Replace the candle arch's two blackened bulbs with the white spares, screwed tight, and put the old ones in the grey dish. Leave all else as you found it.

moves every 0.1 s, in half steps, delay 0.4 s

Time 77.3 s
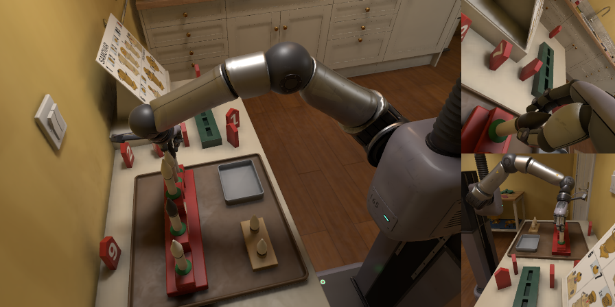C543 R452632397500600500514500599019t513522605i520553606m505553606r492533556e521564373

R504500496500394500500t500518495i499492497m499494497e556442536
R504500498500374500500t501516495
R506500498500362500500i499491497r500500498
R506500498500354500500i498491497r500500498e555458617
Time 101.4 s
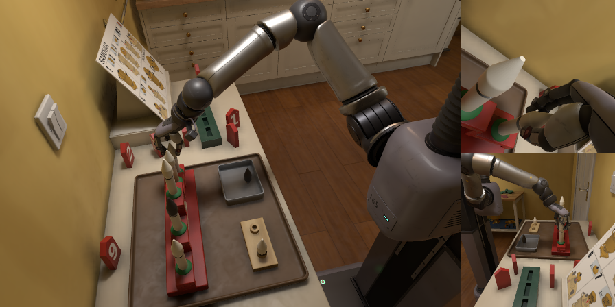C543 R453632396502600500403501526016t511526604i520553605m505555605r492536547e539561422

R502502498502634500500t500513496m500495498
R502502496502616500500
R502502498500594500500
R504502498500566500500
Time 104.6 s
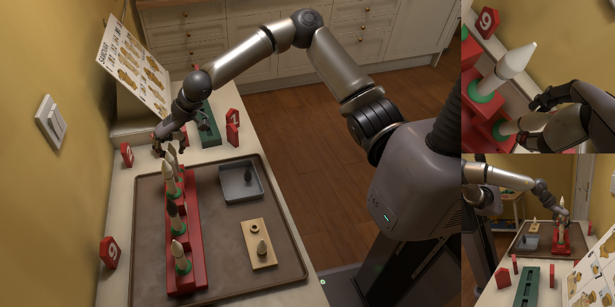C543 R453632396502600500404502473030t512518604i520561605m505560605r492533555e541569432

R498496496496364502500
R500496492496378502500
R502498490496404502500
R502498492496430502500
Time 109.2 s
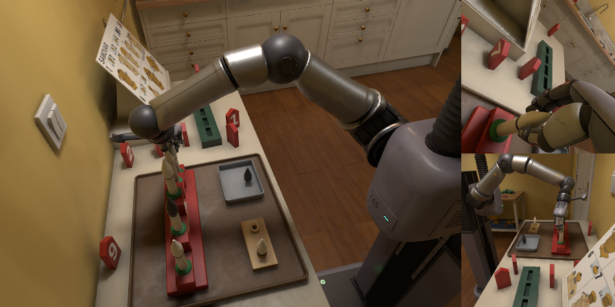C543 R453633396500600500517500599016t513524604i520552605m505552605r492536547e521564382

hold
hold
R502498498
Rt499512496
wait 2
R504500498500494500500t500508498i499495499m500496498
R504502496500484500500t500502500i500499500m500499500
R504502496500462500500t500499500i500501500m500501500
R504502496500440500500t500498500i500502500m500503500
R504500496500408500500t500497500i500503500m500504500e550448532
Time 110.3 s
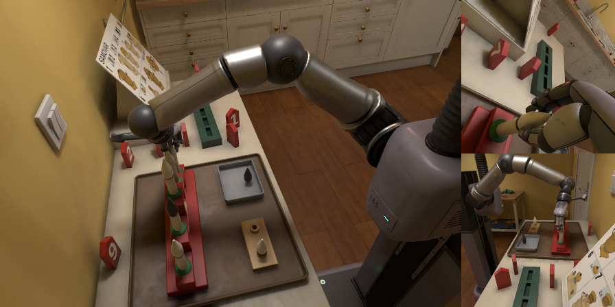C543 R452633397500600500517500599016t512524604i520552605m505553605r492536547e520564382

R504496496500382500500t500495500i500507500m500507500r500500501
R504494496500364500500t500496500i499507499r500499504e569444579
R506494496500354500500i499504500r500497505
R506496496500352500500m500501500r500498506
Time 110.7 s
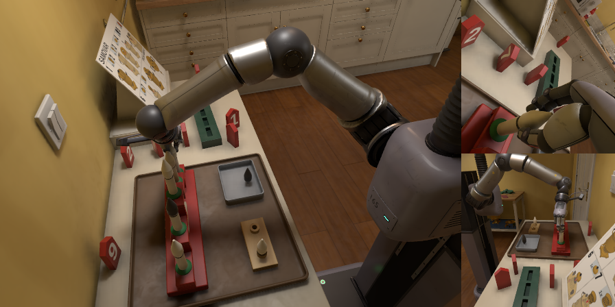C543 R453633396500600500497500600020t513522604i521555606m505555605r492536547e523561382

R506496496500352500500r500499505e557506649
R504496496500354500500
R502496496500358502500r500500502
R500496498500362502500e522624684
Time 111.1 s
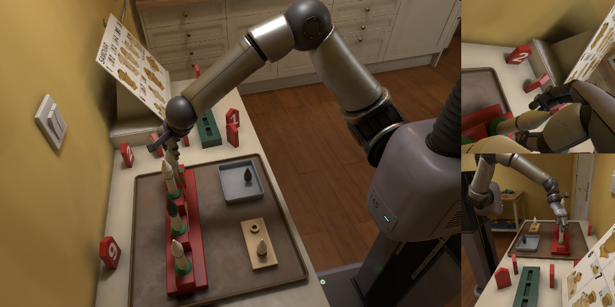C543 R453633397501600500433500575031t513518604i520561606m505561606r492534551e532553392

R500496500500364502500
R500498504500362502500
R500498508498360502500
R500498508498356502500
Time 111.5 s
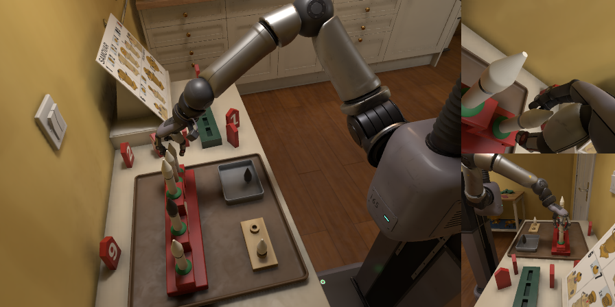C543 R454633396502600500400502508031t513518604i520561606m505561606r492534555e540556416

R500498504498354502500
R500496500496356502500
R498496494496364502500
R500496492494384502500
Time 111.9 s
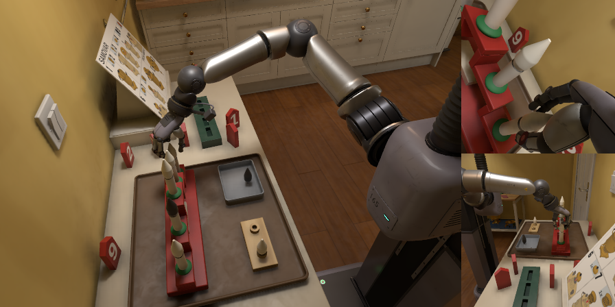C543 R453633396502600501420502440031t513518604i520561606m505561606r492534555e540577436

R500498492496408502500
R502498494496436502500
hold
hold
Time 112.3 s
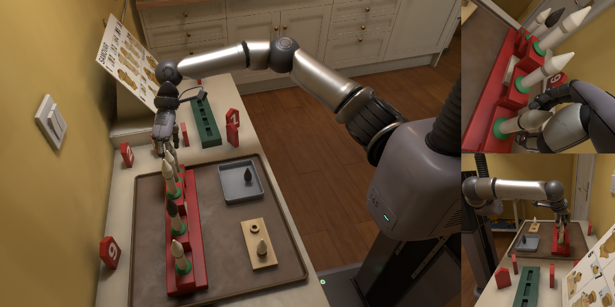C543 R453632397501600502480502402031t513518604i520561606m505561606r492534555e529585431

hold
R502498498502498500500
hold
hold
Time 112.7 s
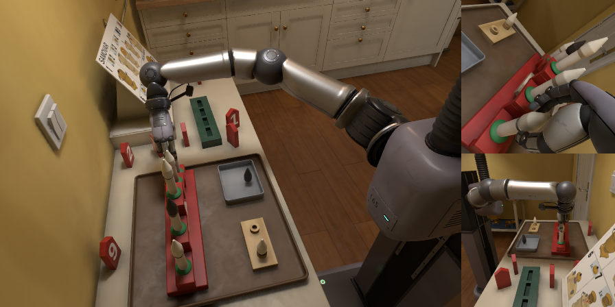C543 R453632396500600500514500401031t513518604i520561606m505561606r492534555e520588422

hold
Rt500505500i500493499m500494499
R500498498500502500500
Ri500494500m500495500
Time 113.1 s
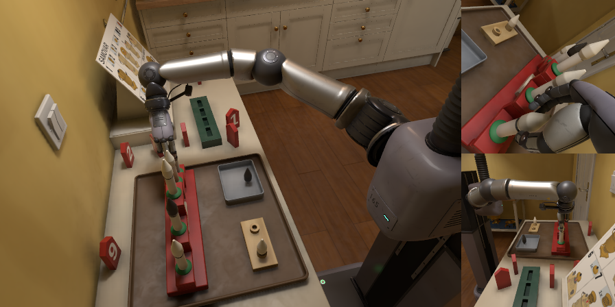C543 R453632396500600500516500401031t513518604i520561606m505561606r492534555e519588421

R500498498500504500500t500504500i500495500m500496500
R502500498500510500500t500504500i500496500m500496500
R502502498500518500500t500499500i500499500m500495500
R502504500500536500500t500501500i500499500m500499500
R502504502500554500500t500507498i499496499m500498499e544496552
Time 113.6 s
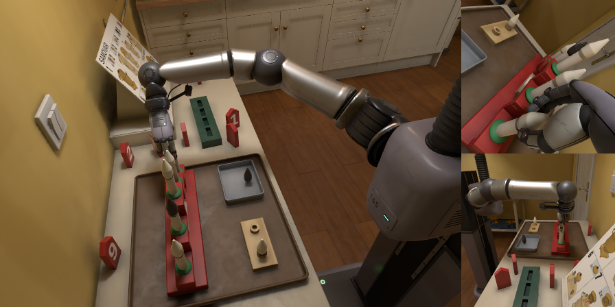C543 R453632396500600500515500401021t513522604i520554605m505556605r492534555e519588421

R504502504500582500500t501513497i499494498m500497498r500500498
R504500504502606502500t502514496i499493497m500495497
R504500502502626502500t502514496i499492497m500493497r500500497
R504500500500638502500t502512497i498491497
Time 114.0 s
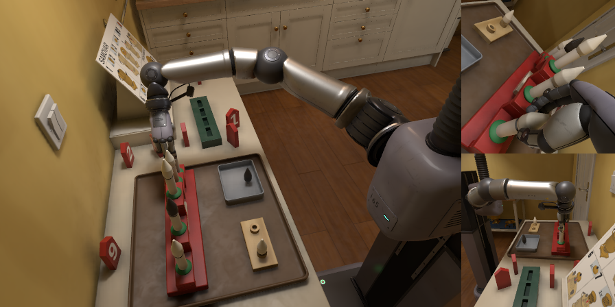C543 R453633396500600500507500400019t513521605i520553606m505553606r492534555e521587423

R506500498498640504500t502511497i498490497r500500498
R506500494498638504500m499492497r500500498
R506500496498636504500r500500498e533364426
R506500498498636504500
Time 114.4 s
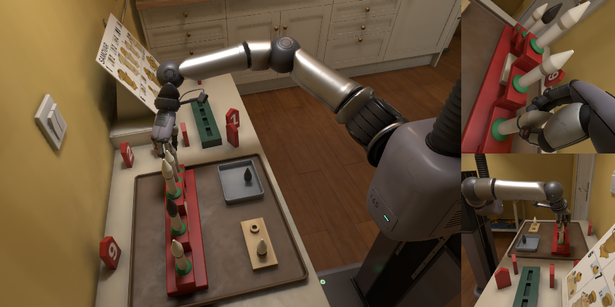C543 R453633397501600502460502408016t512525604i521554605m505554605r492534553e531585433

R506500500498640502500t504512497i499492498r500500498
R506498502500644502500e484376288
R504498502502648502500
R504500500502652502500t505512497r500501499e460466310
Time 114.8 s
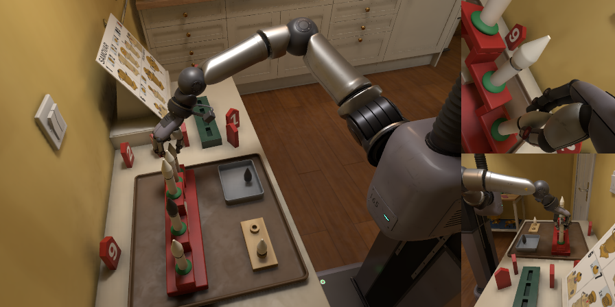C543 R453633396501600501409502458016t511525604i520552605m505554605r492534551e540573434

R502500498504652504500
R502500496504652502500e439530371
R502500496504646502500i498490497r500501499
R502500494502640500500
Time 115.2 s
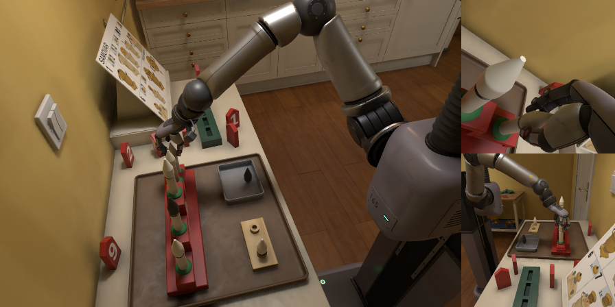C543 R453633396502600499405502530016t512525604i521553606m505554605r492534549e539552406

R502500496502620500500
R502500496502594500500t500513496m500495498
R504500496502564500500
hold
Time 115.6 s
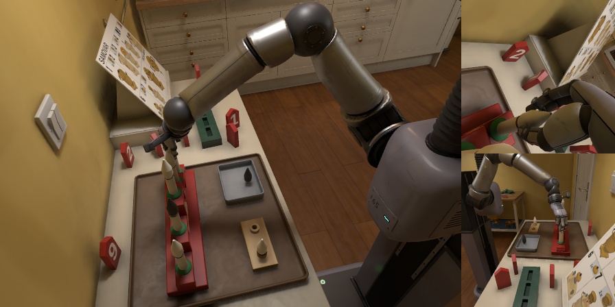C543 R453633397500600500455500589016t515524604i521553606m505552605r492535548e531554384

R504500498500516500500
hold
hold
hold
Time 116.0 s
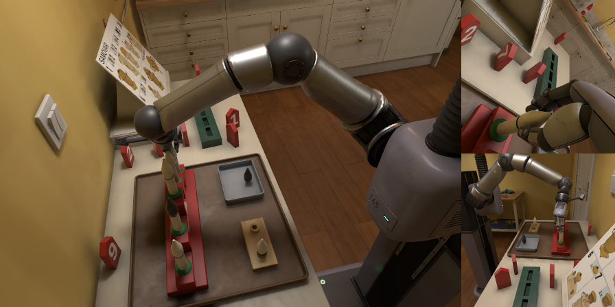C543 R453633396500600500510500600016t514524604i521552606m505552605r492536547e522563377

R502500498500492500500t501509498i498494498m500497499
R502500496500482500500t500503500i499498500m500499500e508490508
R502500496500462500500t500499500i500501500m500501500
R502500496500438500500t500498500i500502500m500502500
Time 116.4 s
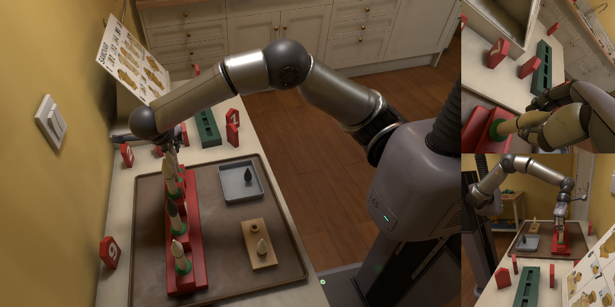C543 R453633396500600500517500599016t514524604i521552606m505552605r492536547e521564376

R502498496500406500500t500496500i500503500m500503500
R504496496500380500500t500496500i500505500m500505500e564434549
R504494496500362500500t499496500i500506500m500506500r500499504
R506494496500354500500r500498505
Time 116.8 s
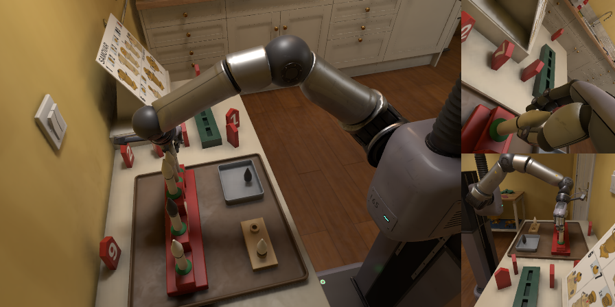C543 R453633396500600500507500600018t514523605i521554606m505553605r492536547e522563377

R506494496500352500500t499499500i499502499r500498505e561468625
R506496496500352500500r500499505
R504496496498352500500
R502498496498354500500
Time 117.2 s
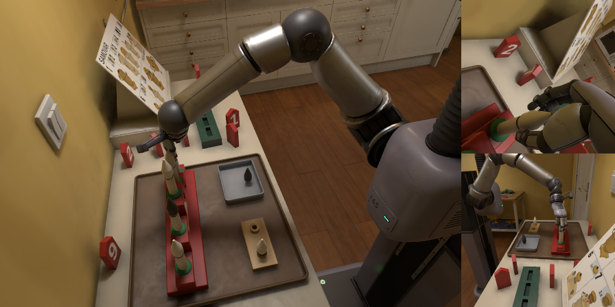C543 R453633397500600500449500586028t513519605i521560606m505559605r492535549e530554383

R500496498500358502500
R500496500500360502500e508662684
R500496504500362502500
R500498508498360502500
